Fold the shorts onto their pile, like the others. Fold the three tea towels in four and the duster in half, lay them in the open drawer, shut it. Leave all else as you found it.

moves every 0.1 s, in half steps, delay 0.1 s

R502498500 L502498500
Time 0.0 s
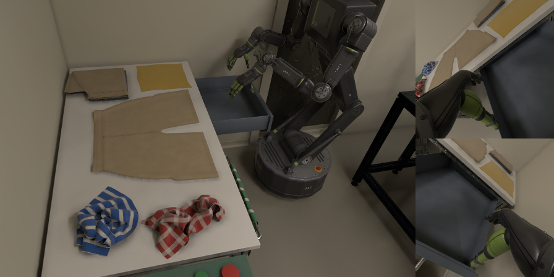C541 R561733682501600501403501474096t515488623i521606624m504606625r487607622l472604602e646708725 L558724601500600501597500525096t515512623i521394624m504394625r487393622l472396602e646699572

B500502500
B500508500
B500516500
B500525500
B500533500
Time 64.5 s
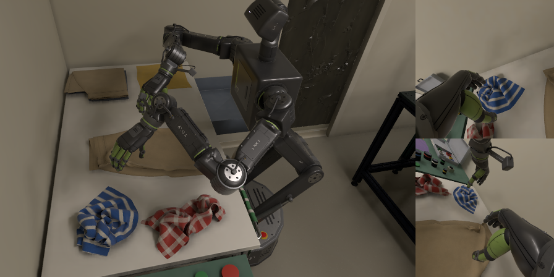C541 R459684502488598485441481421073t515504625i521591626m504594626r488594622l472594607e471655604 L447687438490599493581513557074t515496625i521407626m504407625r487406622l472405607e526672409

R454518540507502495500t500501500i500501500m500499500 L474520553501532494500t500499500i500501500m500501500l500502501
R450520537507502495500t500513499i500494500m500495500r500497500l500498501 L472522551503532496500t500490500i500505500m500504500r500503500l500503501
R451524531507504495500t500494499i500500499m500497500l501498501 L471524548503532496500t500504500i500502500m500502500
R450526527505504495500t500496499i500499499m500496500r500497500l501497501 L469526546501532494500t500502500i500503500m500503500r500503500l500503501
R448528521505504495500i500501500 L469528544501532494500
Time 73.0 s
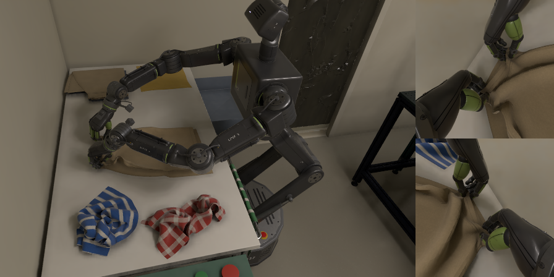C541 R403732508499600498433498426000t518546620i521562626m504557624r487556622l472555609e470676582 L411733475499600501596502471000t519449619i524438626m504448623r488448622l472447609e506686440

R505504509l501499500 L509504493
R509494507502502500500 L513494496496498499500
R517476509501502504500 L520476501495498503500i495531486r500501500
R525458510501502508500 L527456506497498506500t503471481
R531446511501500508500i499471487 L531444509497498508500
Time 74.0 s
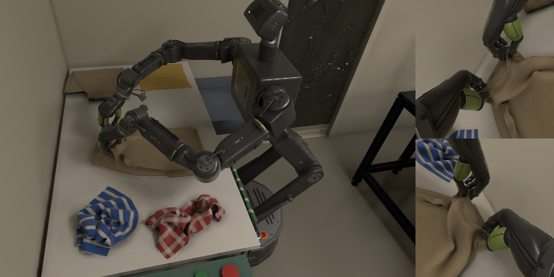C541 R413715511489599498433491427000t518546621i520562626m504557624r487553622l473554609e470670596 L422715478490599496596509472000t519449620i523437627m505448624r488450622l472448609e511685430

R537450511499500508500e504474529 L537452510497500508500
R537452511499500508500m501488495e506478529 L539452510499500508500
R538454514499500508500i500471487e506486525 L541454510499500508500
R541456512499500508500e508486527 L541454510497500508500
R541458512499500508500m501488494l500499500e508482527 L543458512497500508500
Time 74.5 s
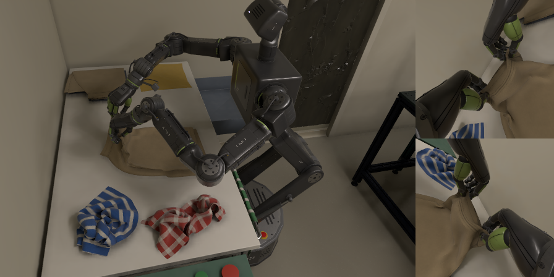C541 R423703514481598496434484427000t518546621i520562626m504557625r487553622l473554609e472665605 L432703481482598494595516472000t519449619i523437627m505448624r488451622l472448609e514683425

R542460514497500508500e509488524 L543460510499500508500
R545464513497502508500e509494522 L545464511499500508500
R545468513499502508500e509488524 L547466513497500508500
R548470515499500508500e509490522 L549470513497500508500e506490489
R550472515499500508500e511494522 L551472514497500510500e506490489
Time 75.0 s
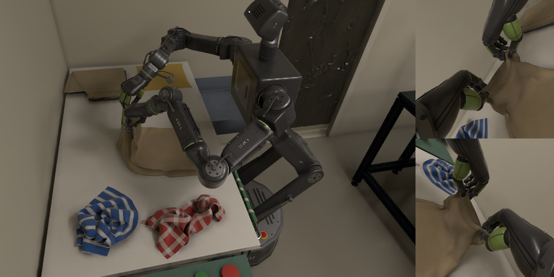C541 R434693517473596494435477428000t518546621i521562626m504556625r487552622l473553609e475662612 L443693484474596491593523472000t519449619i523437627m505448624r488451622l472448609e516681421

R552472516499500508500 L555472514499500510500
R554474516499500508500 L555476514499500508500
R548480515499500508500 L549480513497500506500
R539488512499500506500 L537486510497500506500
R523492507499500504500 L523492507
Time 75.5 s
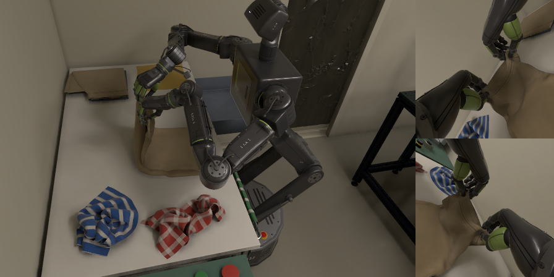C541 R447687521465593492437470428000t518546620i521562626m504556625r487552622l473553609e478660618 L457687488466593489591530471000t519449619i523437627m505448624r488451622l472448609e517680419

L512496502
hold
hold
R502498500
hold
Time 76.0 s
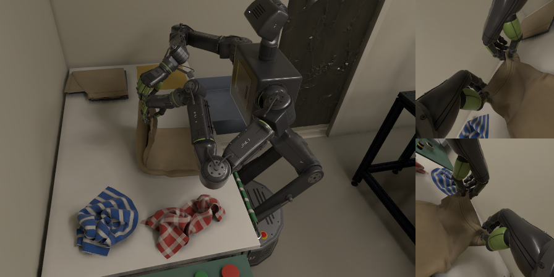C541 R449686521464593491438469428000t518546620i521562626m504557625r487552622l473553609e478660619 L459686489465593489591530471000t519449619i523437627m505448624r488451622l472448609e517680419

hold
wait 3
R504500501t503532479 L506500501500500502500
R510504501500500502500 L510504503
R516510502497500504500 L515508506499502504500
R522512501497498504500 L519510509501502506500
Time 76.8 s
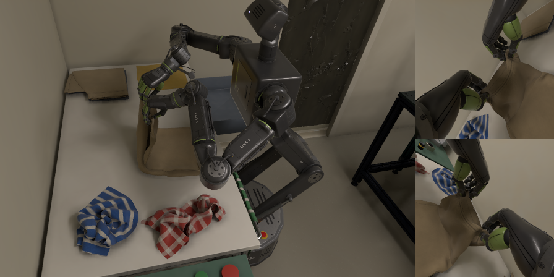C541 R450687521463593491438468428000t518547620i521562626m503556625r487552622l473553609e478661619 L460687489464593488590531471000t519449619i523437627m505448624r488451622l472448609e517680419

R524512502499498506500 L521512509501502506500
R524512502499500506500 L521512509499500506500
R518508501497500504500 L517510507499500504500
R514506502 L511506506
L508502503
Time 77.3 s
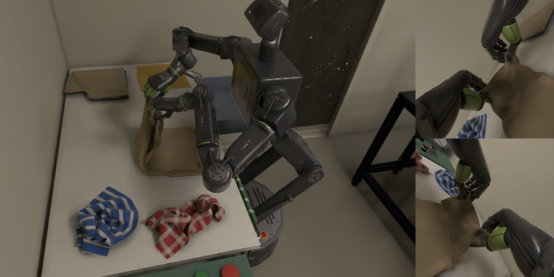C541 R455690522460591489440465428000t518547620i520562626m503556625r487552621l473553609e479664620 L464690491460591489589535470000t519449619i522437627m505448624r488451622l472448609e519684419

L504500503500500502500
hold
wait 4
L502498498
R500498498 L500498498 B499500500
R498498498 L498498498 B498500500
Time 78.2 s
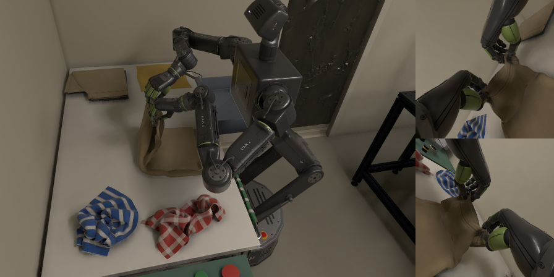C541 R456691522460591489440465428000t518547620i520562626m503556625r487552621l473553609e480665621 L464691492459591489588536470000t519449619i522437627m505448624r488451622l472448609e519684419

R496498497 L494498497 B496500500
R494498497 L492498497 B495500500
R490496497 L492496497 B493500500
R486496496 L488496496 B492499500
R484496496e498496500 L484498496 B491499500
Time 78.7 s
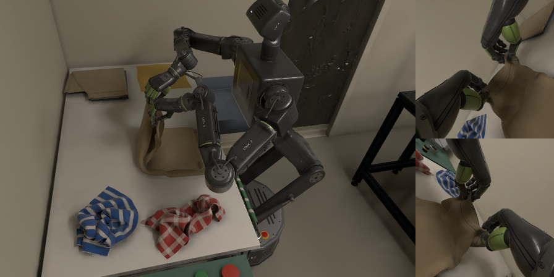C541 R456691522460591489440465428000t518547620i520562626m503556625r487552621l473553609e482665621 L464691491459591489588536470000t519449619i522437627m505448624r488451622l472448609e522684420

R484498496e498496500 L482498495 B490500500
R481498495e497496493 L481498493 B489500500
R481498491e496500497 L481498491 B488499500
R479496493e497500495 L479498493 B487499500
R477496495e495496491 L477496495 B486500500
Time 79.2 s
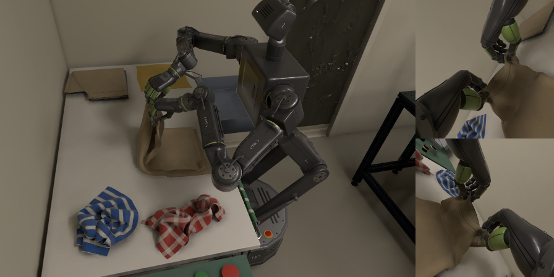C541 R456691522460591489440465428000t518547620i520562626m503556625r487552621l473553609e486664621 L464691491459591489588536470000t519449619i522437627m505448624r488451622l472448609e527684421

R475498492 L475498492 B486500500
R473498490 L473498490 B485499499
R471496490500500502500 L471496492 B484499499
R473498492 L473496494e496490499 B484499500
R473498492 L473496492 B484499500
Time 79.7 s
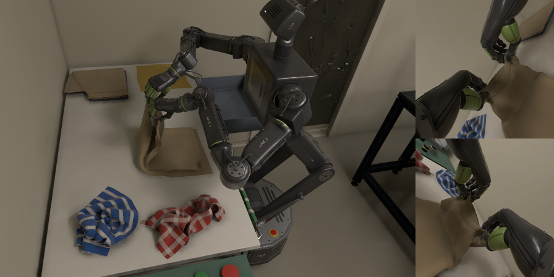C541 R456691522460591489440465428000t518547620i520562626m503556625r487552621l473553609e493663621 L464691492459591489588536470000t519449619i522437627m505448624r488451622l472448609e534683424

R471498492 L471498490 B484499500
R471498492 L471498492 B483500500
R471496492 L473498492 B483500500
R473496492 L473498490 B484499500
R473496492 L473496490 B484499500
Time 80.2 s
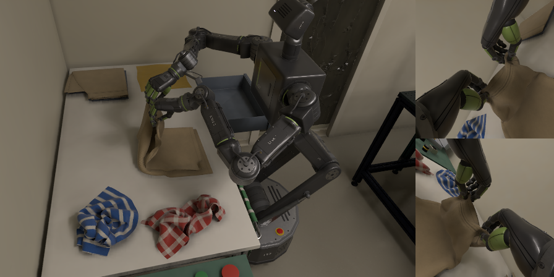C541 R456691522460591489440465428000t518547620i520562626m503556625r487552621l473553609e500664620 L465691492459591489588536470000t519449619i522437627m505448624r488451622l472448609e542682427

R471498492 L471498494 B484499500
R475496492 L475498492 B485499500
R477496493 L477496493 B486500500
R477498493 L477498493 B487500500
R479498493 L479498493 B487499500
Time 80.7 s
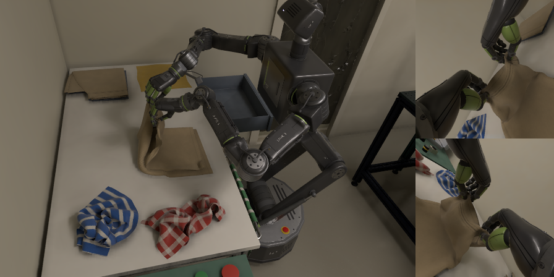C541 R456691522460591489440464428000t518547620i520562626m503556625r487552621l473553609e507664619 L465691492459591489588536470000t519449619i522437627m505448624r488451622l472448609e548681430

R481496493 L481498493 B488499500
R482496495 L482496495 B490500499
R484496496e496494489 L484496496 B491500499
R484498496e497494493 L485498494 B491500500
R488498496e497496493 L488498496 B492499500
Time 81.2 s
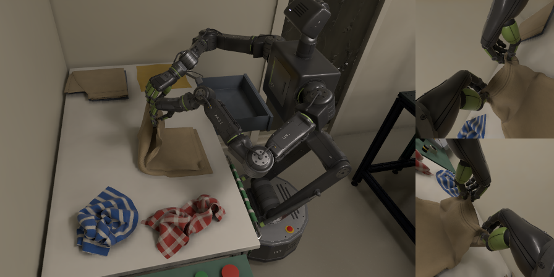C541 R456691522460591489440464428000t518547620i520562626m503556625r487552621l473553609e512663618 L465691492459591489588536470000t519449619i522437627m505448624r488451622l472448609e552680433

R492498497 L492498499 B494499500
R496496499 L494496499 B496500500
R496498499 L496498497 B497500500
hold
hold
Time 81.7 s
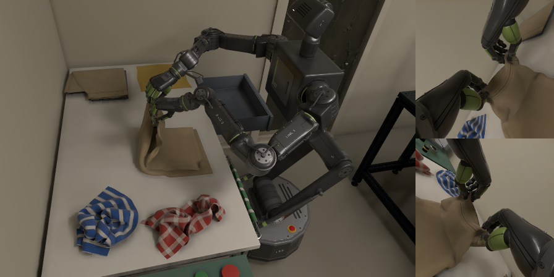C541 R457691522459591489440464428000t518547620i520562626m503556625r487552621l473553609e514662618 L465691492459591489588536470000t519449619i522437627m505448624r488451622l472448609e555680435

R502496500 L502498500
hold
hold
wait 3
R512504504500500502500 L512504502500500502500
R521512505499500504500 L523510505499500504500
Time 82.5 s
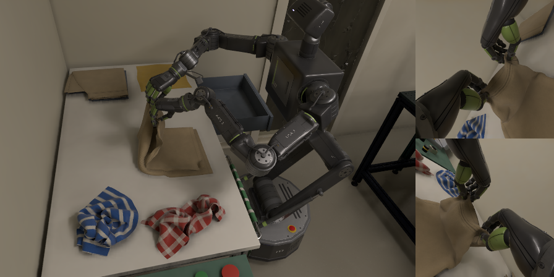C541 R457691522459591489440464428000t518547620i520562626m503556625r487552621l473553609e514662618 L465691492459590489588536470000t519449619i522437627m505448624r488451622l472448609e555680435

R533518507499500506500 L535518509499500506500
R541522508497500506500 L541522510497500506500
R545526511497500508500 L543526508497500506500
R545528511499500508500 L545528511497500508500
R543528510499500506500 L545530511497500508500
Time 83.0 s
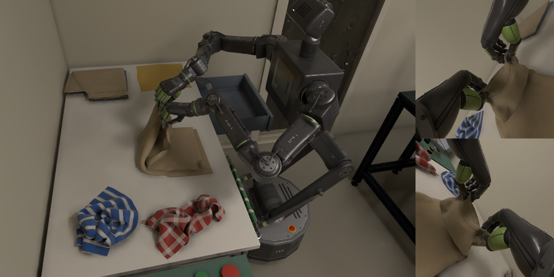C541 R466697525454588487442459429000t518547620i520562626m503556625r487552621l473553609e517668623 L475697494454588487586541469000t519449619i522437627m505448624r488451622l472448609e560685432

R543528510497500506500 L543528510499500508500
R543530510497500508500 L543528510499500506500
R543530510499500508500e515524518 L543530512497500506500
R543528510499500506500 L543530512497500508500
R543530512499500506500 L541530510497500508500e525522496
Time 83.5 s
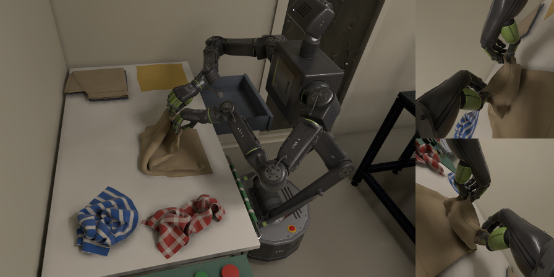C541 R477706527448584486445454430000t518547620i521562626m503556625r487552621l473553609e521676628 L486706497448584486583546468000t519449619i522437627m505448624r488451622l472448609e567694431

R543532510497500506500 L541532510497500506500
R541530510497500508500 L541530510499500506500
R541530510499500508500 L543532512499500506500
R541532510499500506500 L541532512497500506500
R541532510499500506500 L539534510497500506500
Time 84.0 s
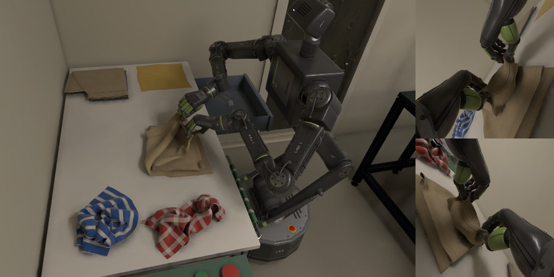C541 R488714530443580484449450431000t518547620i521562626m503556625r487552621l473553609e527685632 L497714500443581484580550467000t519449619i522437627m505448624r488451622l472448609e575701430

R539532510 L537534510499500506500
R537534510498500502500 L537536510
R535536509e517520509 L535534507m500510495e524514502
R527528506 L529528506
R520518503 L519520505i497533485
